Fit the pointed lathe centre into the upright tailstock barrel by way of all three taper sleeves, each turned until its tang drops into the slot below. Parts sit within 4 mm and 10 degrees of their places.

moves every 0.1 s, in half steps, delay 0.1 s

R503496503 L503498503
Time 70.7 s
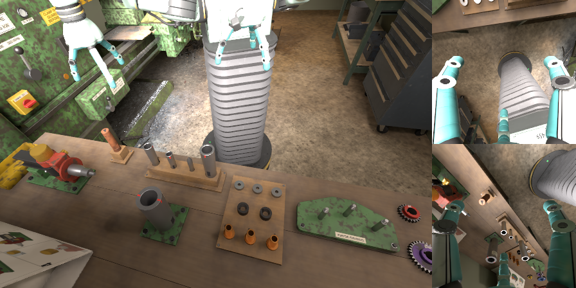C548 R405573396500600500599500513142t500418647i571541647m429541647e472533407 L515570398500600500401500487142t500582647i571459647m429459647e579522426

B502500504
B507501515
B513503530
B520505544
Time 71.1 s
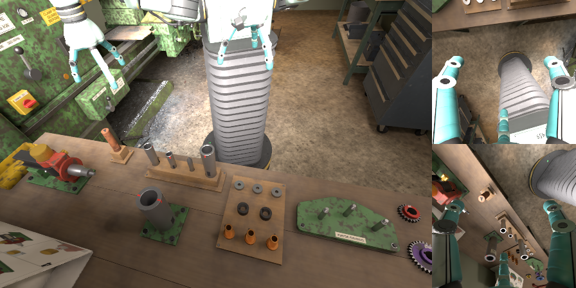C548 R408573392501600500599500515142t500418647i571541647m429541647e473533406 L518569397500600500401500484142t500582647i571459647m429459647e580522426

B525507557
B530508567
B533509574
B534509576
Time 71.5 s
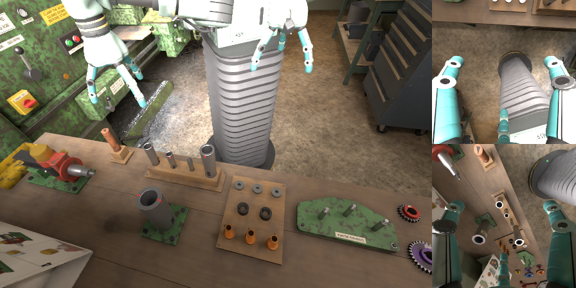C548 R435574365500600500595500532142t500418647i571541647m429541647e494533392 L542570388500600500405500468142t500582647i571459647m429459647e597522427

B533509576
B532509573
B529508567
B525506557
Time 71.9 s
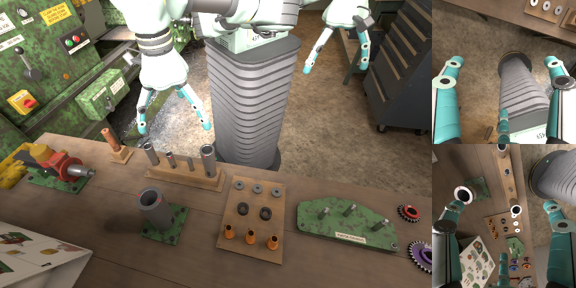C548 R478573336500600500585500553142t500418647i571541647m429541647e534533375 L577570384500600500415500447142t500582647i571459647m429459647e623521436

B520505544
B514503530
B506501515
hold
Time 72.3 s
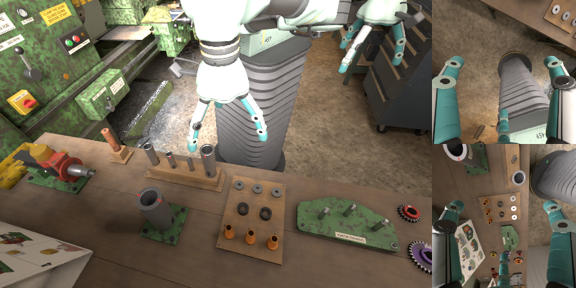C548 R498573327500600500579500561142t500418647i571541647m429541647e549533371 L592570384500600500421500439142t500582647i571459647m429459647e632521441

hold
hold
hold
hold
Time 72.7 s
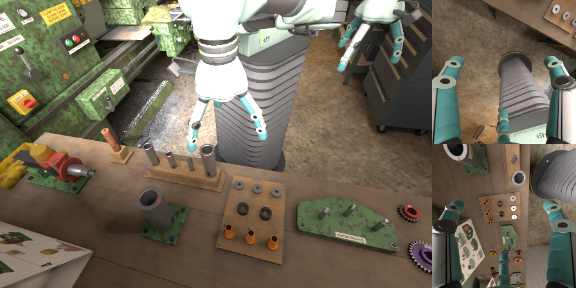C548 R496573328500600500579500561142t500418647i571541647m429541647e548533371 L590570385500600500421500439142t500582647i571459647m429459647e632521441

hold
hold
hold
R487506519500516500500t500502500i498499500m502499500
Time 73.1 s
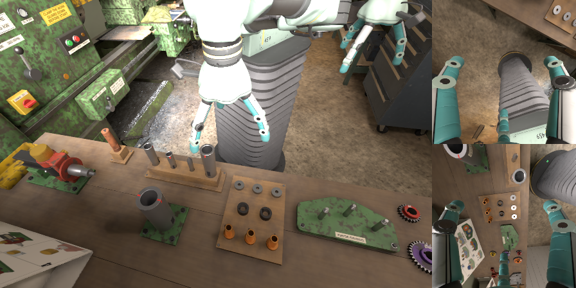C548 R497573328500600500579500561142t500418647i571541647m429541647e549533371 L591570384500600500421500439142t500582647i571459647m429459647e632522441

R480516532500532500500t500511500i491495500m509495500
R473526543500546500500t500512500i490494500m510494500
R470528546500548500500t500511500i491495500m509495500
R470530546500550500500t500507499i491495499m509495499
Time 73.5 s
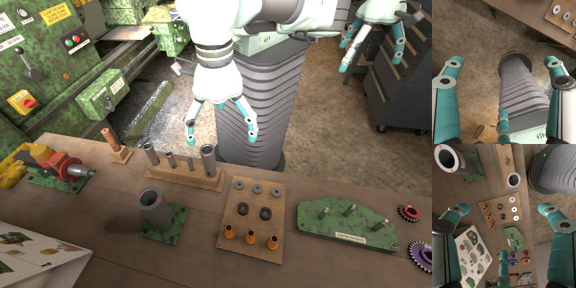C548 R494577332500600500589500546127t500429647i562536647m438536647e549536370 L591570384500600500421500439142t500582647i571459647m429459647e632521441

R469532544500550500500t500506500i491495500m509495500
R471534543500550500500t500505500i491495500m509495500 L501498504
R472536542500550500500t500506500i490494500m510494500
R475540539500550500500t500507500i490494500m510494500
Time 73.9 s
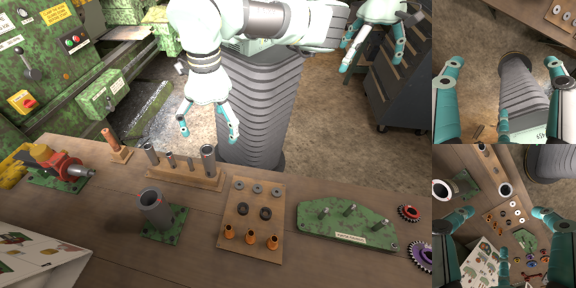C548 R488583339500600500599500516104t500437647i550529647m450529647e548544368 L591570384500600500421500439142t500582647i571459647m429459647e632522441

R475544536500550500500t500508500i490494500m510494500
R479546534500550500500t500508500i496498500m504498500
R479548531500550500500t500508500i496498500m504498500
R483550527500550500500t500508500
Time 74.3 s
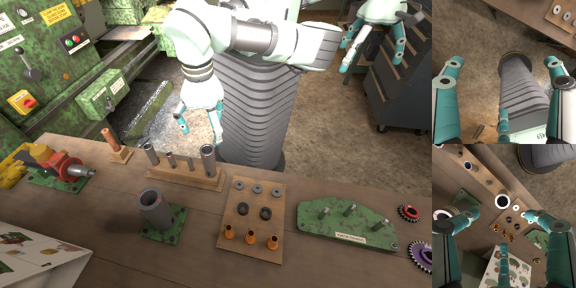C548 R484591345500600500599499487085t500447647i542525647m458525647e547554365 L591570384500600500421500439142t500582647i571459647m429459647e632522441

R485554523500548500500t500499500i494496499m506496499
R490556519500542500500t500512499i480488496m520488496
R493556514500534500500t500504500i496498500m504498500
R496542508t500503500i505503501m495503501e500550503
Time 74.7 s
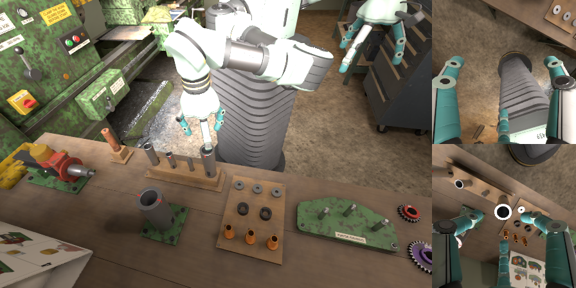C548 R482599347500600500594500465063t500454647i531518645m469518645e546562364 L591570384500600500421500439142t500582647i571459647m429459647e632522441

R499524506500512500500e507526505
R499508506
hold
hold
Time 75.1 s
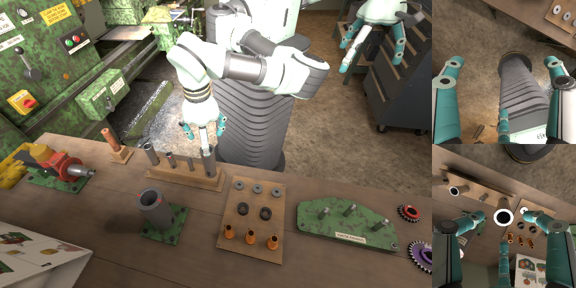C548 R482604348500600500591500458077t500454647i540523647m460523647e546568364 L591570384500600500421500439142t500582647i571459647m429459647e632522441

hold
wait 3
R501494504
hold
hold
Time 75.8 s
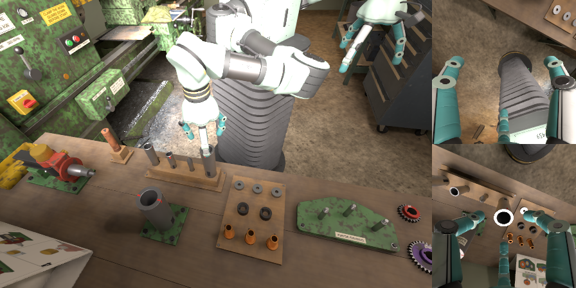C548 R482604348500600500591500458077t500454647i540523647m460523647e546567364 L591570384500600500421500439142t500582647i571459647m429459647e632522441

R501496504
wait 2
R500514503t500505500i496497500m504497500
R501532502498500501500
R501546502t500505500i496497500m504498500
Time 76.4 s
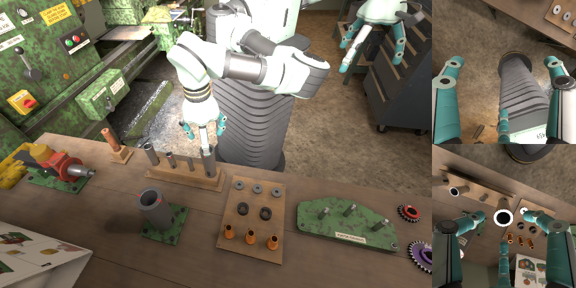C548 R482606348500600500591500458072t500457647i538522647m462522647e546569364 L591570384500600500421500439142t500582647i571459647m429459647e632522441

R501548502t500505500i495498500m505498500
R500542503t500504499i495498499m505498499
R500534503500500500500t500515497i482490495m518489495
R500520503t500505499i494497499m506497499
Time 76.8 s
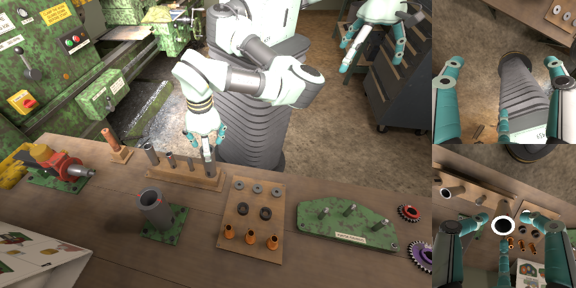C548 R482613348500600500591500458061t500462646i533519646m467520646e546576365 L591570384500600500421500439142t500582647i571459647m429459647e632522441

Rt500499501i502501501m498501501
hold
R501498504t500495501
Rt500498500
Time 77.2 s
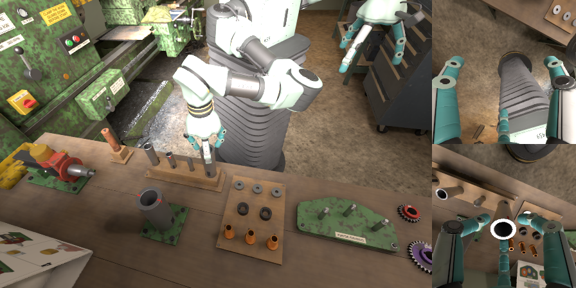C548 R482615348500600500591500458058t500463647i532519647m468519647e545579366 L591570384500600500421500439142t500582647i571459647m429459647e632522441

hold
Rt500505500i495497500m505497500
hold
Rt500505500
Rt500505500i495497500m505497500
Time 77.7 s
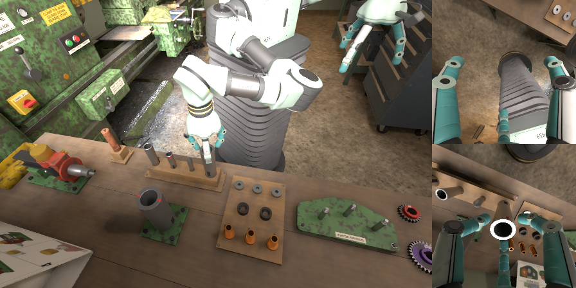C548 R482615348500600500591500458051t500466647i529517647m471517647e546579366 L591570384500600500421500439142t500582647i571459647m429459647e632522441

Rt500505500i495497500m505497500
Rt500505500
Rt500500499i495497500m501499500
Rt500499500i495497500
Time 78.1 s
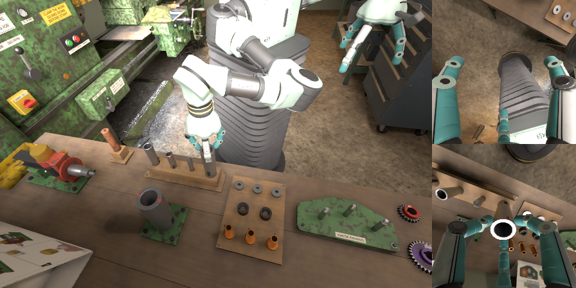C548 R482615348500600500591500458043t500470647i524514647m474515647e546579366 L591570384500600500421500439142t500582647i571459647m429459647e632522441

Rt500513496i486492494m516491494
Rt500525489i473484483m530483483
Rt500534482i464479472m539478472
Rt500527487i470482480m533481479
R500486503t500524489i473484483m530481482
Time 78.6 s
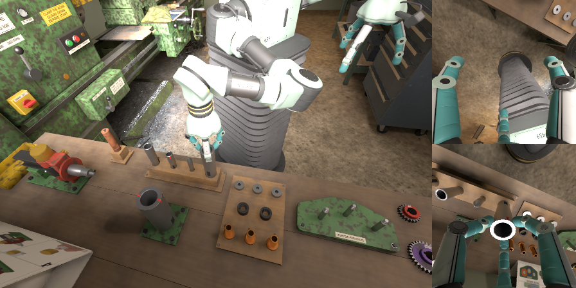C548 R482615348500600500591500458038t500472646i521513646m476515646e546579366 L591570384500600500421500439142t500582647i571459647m429459647e632522441

R501470502t500527487i469482479m533479478
R501450502t500530485i466480476m536477475
R500428503t500531484i465480474m537477473
R499410506498508501500
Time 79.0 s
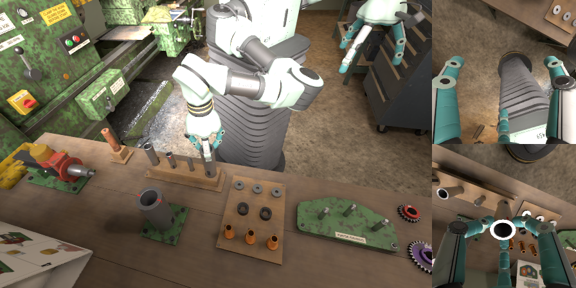C548 R482612347500600500591500458038t500472646i521513646m476515646e546574365 L591570384500600500421500439142t500582647i571459647m429459647e632522441

R499408506500522500500
R497410503500536500500
R496416498500544500500
R492418494500546500500e489436493
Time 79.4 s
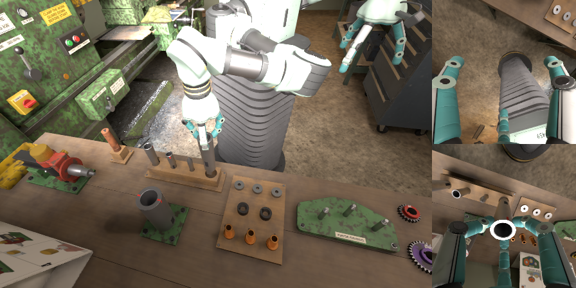C548 R482600348500600500587500450038t500472646i521513646m476515646e546565364 L591570384500600500421500439142t500582647i571459647m429459647e632522441

R488420492500548500500e486440493
R483420488500548500500e480440491
R477424485500548500500e473446489
R472428476498546501500m537476473e467444489
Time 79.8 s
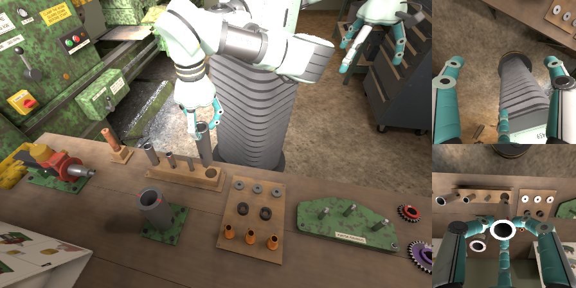C548 R480587345500600500567501426038t500472646i521513646m476515646e542552362 L591570384500600500421500439142t500582647i571459647m429459647e632522441

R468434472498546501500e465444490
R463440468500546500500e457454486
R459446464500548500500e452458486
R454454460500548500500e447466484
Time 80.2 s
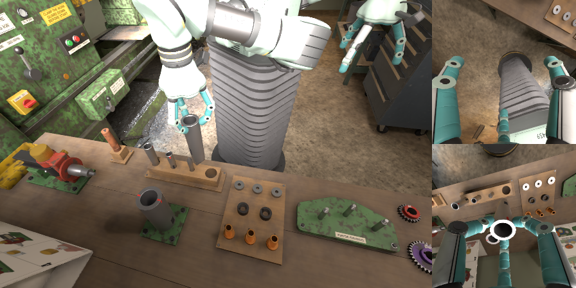C548 R475579341500600501549501413038t500472646i521513646m476514646e537546361 L591570384500600500421500439142t500582647i571459647m429459647e632522441

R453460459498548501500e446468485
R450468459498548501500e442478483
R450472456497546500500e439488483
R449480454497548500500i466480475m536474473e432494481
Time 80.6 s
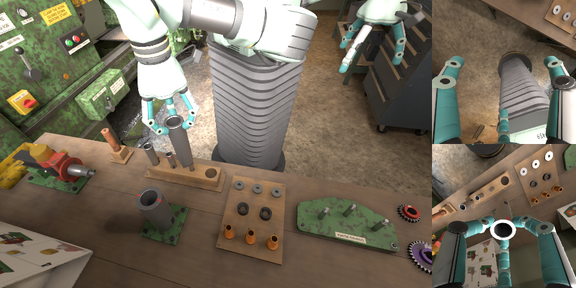C548 R468573334500600501523501403038t500472646i521512646m476515646e528540358 L591570384500600500421500439142t500582647i571459647m429459647e632522441

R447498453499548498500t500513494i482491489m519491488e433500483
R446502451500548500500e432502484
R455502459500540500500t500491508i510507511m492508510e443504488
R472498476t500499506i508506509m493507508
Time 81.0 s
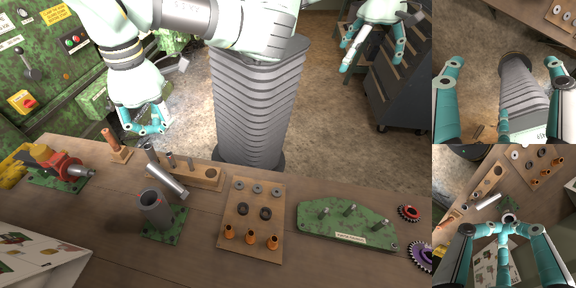C548 R459572325500600501496501400000t500491641i504501638m494501639e517538355 L591570384500600500421500439142t500582647i571459647m429459647e632522441

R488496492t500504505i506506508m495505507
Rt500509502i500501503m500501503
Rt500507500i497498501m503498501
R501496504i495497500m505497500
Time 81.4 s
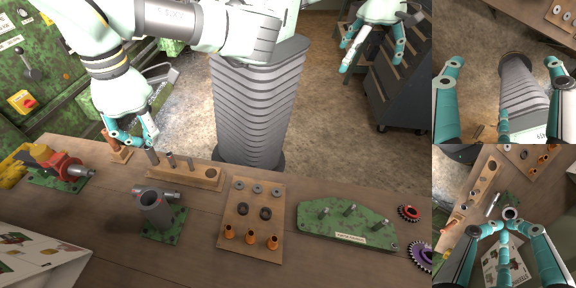C548 R455572322500600501485501401007t500492647i511506647m488507647e512538354 L591570384500600500421500439142t500582647i571459647m429459647e632522441

Ri495497499m506497499
Rt500490498i501500499m500500499
Rt500490498i502501499m499501499
Rt500481503
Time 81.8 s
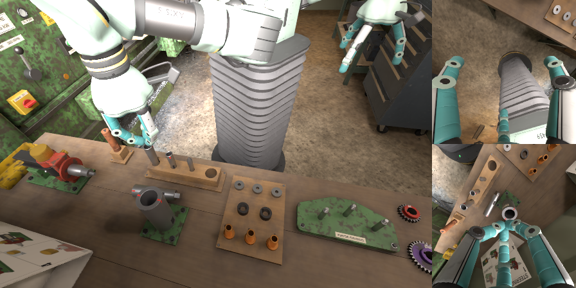C548 R455572322500600501485501401001t500493647i508505647m492505647e512538354 L591570384500600500421500439142t500582647i571459647m429459647e632522441

Rt500471506
Rt500471505
Rt500471502
Rt500474498
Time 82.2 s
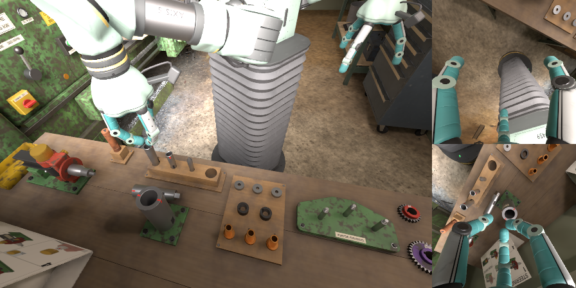C548 R455572322500600501485501401024t500464651i510506647m490506647e512538354 L591570384500600500421500439142t500582647i571459647m429459647e632522441

Rt500475496
Rt500480495
Rt500488497
hold
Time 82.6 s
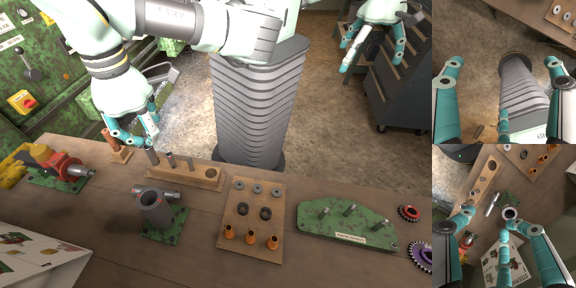C548 R455572322500600501485501401046t500431647i510506647m490506647e512538354 L591570384500600500421500439142t500582647i571459647m429459647e632522441

hold
R498500507500490500500e501496502
R495504509499480498500e504488505
R493508511497466500500e503484503
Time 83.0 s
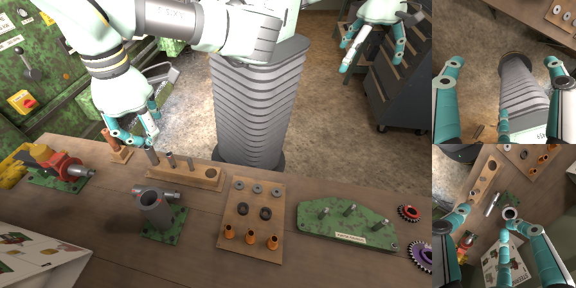C548 R455572322500600501488501401048t500428647i510506647m490506647e512537355 L591570384500600500421500439142t500582647i571459647m429459647e632522441

R492508512497458500500
R491508511498452501500
R490508513500450500500 L501498504
R491510511500450500500
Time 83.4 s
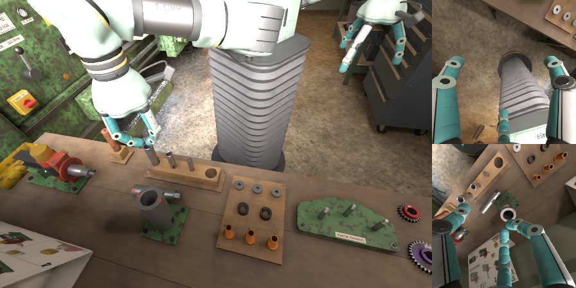C548 R454574323500600500508500400048t500428647i510506647m490506647e513535355 L591570384500600500421500439142t500582647i571459647m429459647e632522441

R490510513500450500500
R490512513500450500500
R489512515501450502500
R490512513500450500500
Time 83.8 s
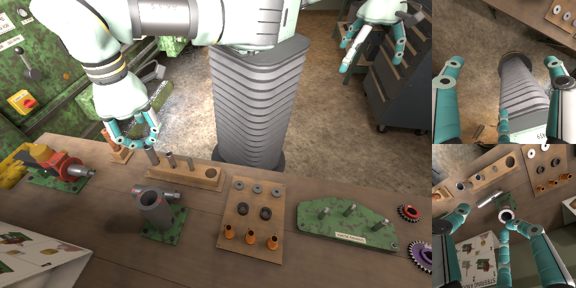C548 R452576325501600500539500408048t500428647i510506647m490506647e513532356 L591570384500600500421500439142t500582647i571459647m429459647e632522441

R490512513498450501500e500500500
R489512515497450503500
R487512516495450504500
R489512515495450504500
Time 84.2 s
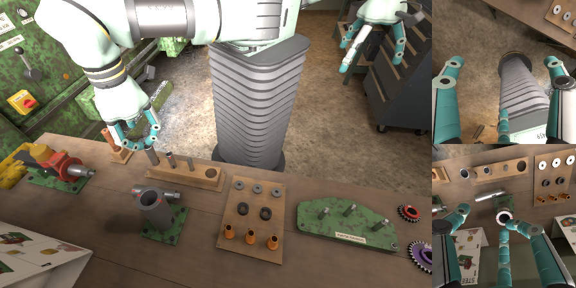C548 R450579326500600500561500421048t500428647i510506647m490506647e513531356 L591570384500600500421500439142t500582647i571459647m429459647e632522441

R488514517495450504500
R488514517494450505500
R487516519493450504500
R487516516493450504500
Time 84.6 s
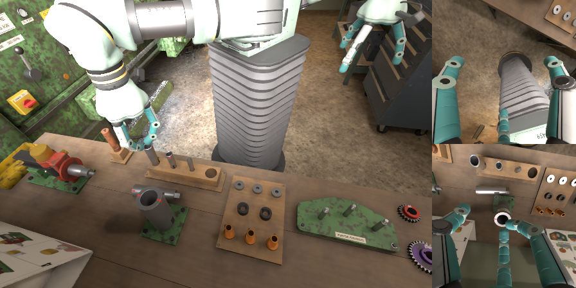C548 R448581328498600497581499441048t500428647i510506647m490506647e513529357 L591570384500600500421500439142t500582647i571459647m429459647e632522441

R486516517493450504500
R486516517494450502500
R486516517493450501500
R484516518493450501500
